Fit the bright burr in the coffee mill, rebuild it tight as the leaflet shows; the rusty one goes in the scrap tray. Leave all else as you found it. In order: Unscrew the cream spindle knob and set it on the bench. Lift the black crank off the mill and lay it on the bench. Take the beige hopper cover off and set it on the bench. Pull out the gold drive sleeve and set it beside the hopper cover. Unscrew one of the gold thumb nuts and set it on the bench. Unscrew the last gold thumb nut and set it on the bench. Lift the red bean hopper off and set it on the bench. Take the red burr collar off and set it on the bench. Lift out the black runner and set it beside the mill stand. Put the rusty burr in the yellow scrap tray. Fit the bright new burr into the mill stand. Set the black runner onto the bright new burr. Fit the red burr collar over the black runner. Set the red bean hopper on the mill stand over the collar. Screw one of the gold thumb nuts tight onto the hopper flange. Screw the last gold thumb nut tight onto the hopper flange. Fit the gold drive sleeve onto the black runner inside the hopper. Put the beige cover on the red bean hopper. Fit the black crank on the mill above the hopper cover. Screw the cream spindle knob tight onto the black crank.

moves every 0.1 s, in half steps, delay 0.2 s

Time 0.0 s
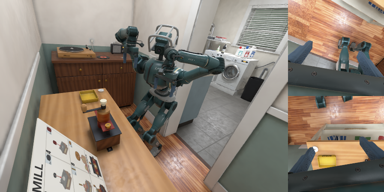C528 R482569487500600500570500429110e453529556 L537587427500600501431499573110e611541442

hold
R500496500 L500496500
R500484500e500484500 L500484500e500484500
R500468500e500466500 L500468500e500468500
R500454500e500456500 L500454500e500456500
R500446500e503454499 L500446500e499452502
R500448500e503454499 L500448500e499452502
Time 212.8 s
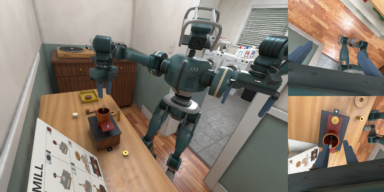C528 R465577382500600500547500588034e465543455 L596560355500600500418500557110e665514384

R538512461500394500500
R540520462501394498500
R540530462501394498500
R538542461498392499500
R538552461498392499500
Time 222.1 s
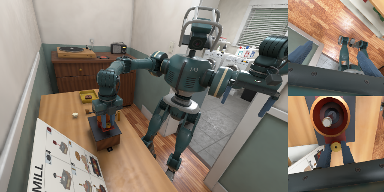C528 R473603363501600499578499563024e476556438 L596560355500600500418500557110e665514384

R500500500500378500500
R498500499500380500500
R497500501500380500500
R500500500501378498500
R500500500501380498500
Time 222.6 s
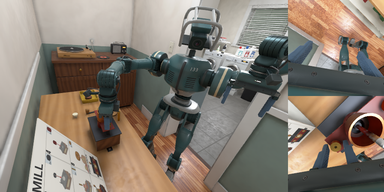C528 R473603363501600501482500598034e477556438 L596560355500600500418500557110e665514384

R500500500501380498500
R500500500500378500500
R500500500500378500500
R500500500501380498500
R498500499501380498500
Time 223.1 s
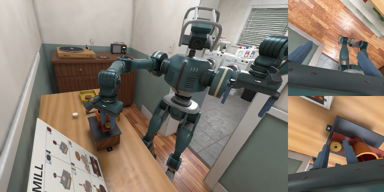C528 R473603363499600501404499529034e477556437 L596560355500600500418500557110e665514384

R500500500501378498500
R500500500501378498500
R500500500501378498500
R500500500499380497500
R500500500499382497500
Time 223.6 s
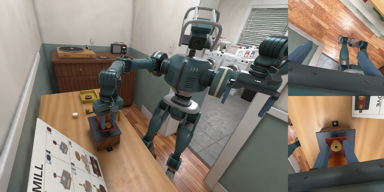C528 R473603363499600500431499428034e476556438 L596560355500600500418500557110e665514384

R500500500501380498500
R501500498500378500500
R501500498500378500500
R500500500501380498500
R500500500503380499500
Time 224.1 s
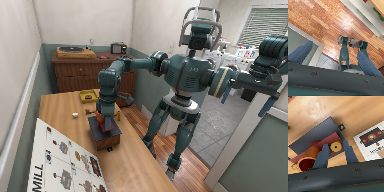C528 R473603363499600498532499405034e476556438 L597560355500600501418499557110e665514384

R502500501501396498479
R500500500500476500500
R499502502499566502500
R500502500499612502500
R500502500500618500500
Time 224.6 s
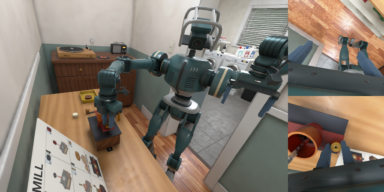C528 R473603363500600499581499442024e476556438 L596560355500600500418500557110e665514384

R500502500500620500500
R499502502499620502500
R499502502499622502500
R499502502499620502500
R499502502499620502500
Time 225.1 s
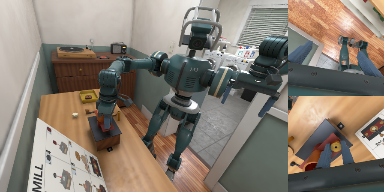C528 R473603363499600499487499401024e476556438 L597560355500600501418499557110e665514384

R499502502499622502500
R499500502499620502500
R499500502501620503500
R499500502501620503500
R499500502501622503500
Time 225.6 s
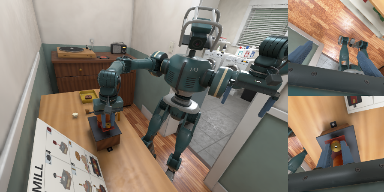C528 R473603363499600500406499466024e476556438 L596560355500600501418500557110e665514384

R501500503499622502500
R501500503501622503500
R501500503502620501500
R501500503502620501500
R501500503502622501500
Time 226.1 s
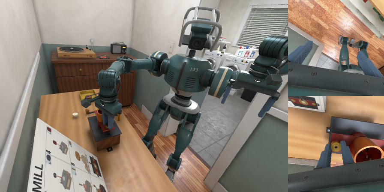C528 R473603363500600500427500568023e476556438 L596560355500600501418500557110e665514384

R501500503501620503500
R502500501499620502500
R502500501500622500500
R502500501500620500500
R502500501500612500500
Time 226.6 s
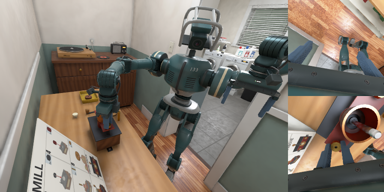C528 R473603363500600500527500596023e476556438 L596560355500600501418500557110e665514384

R502500501500570500500
R502500501500528500500
hold
hold
R502500501501450498511
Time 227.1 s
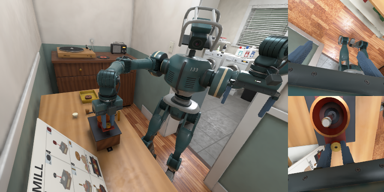C528 R473603363501600499580500560023e476556438 L596560355500600501418500557110e665514384

R502500501501402498500
R500500500501378498500
R500500500500378500500
R500500500500380500500
R497500501501382498500
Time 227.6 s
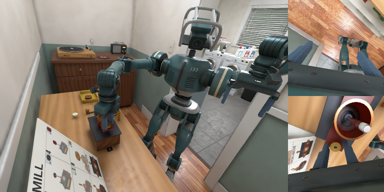C528 R473603363501600501525499597034e476556438 L596560355500600500418500557110e665514384

R498500499501380498500
R500500500501380498500
R500500500500380500500
R500500500500378500500
R500500500501378498500
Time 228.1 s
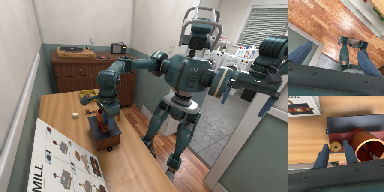C528 R473603363500600501426499567034e477556437 L596560355500600501418500557110e665514384

R500500500501378498500
R500500500501382498500
R498500499501380498500
R498500499501378498500
R500500500499380497500
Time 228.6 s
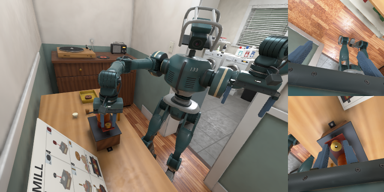C528 R473603363499600501406499465034e476556438 L596560355500600500418500557110e665514384

R500500500499380497500
R500500500501380498500
R501500498500378500500
R501500498500380500500
R500500500501380498500
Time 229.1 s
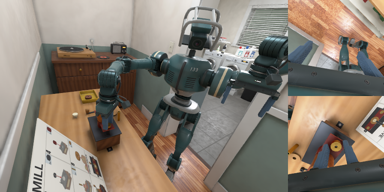C528 R473603363499600499489499401034e476556438 L596560355500600500418500557110e665514384

R500500500501380498500
R502500501501380498500
R502500501501396498480
R500500500500478500500
R500500500499564502500
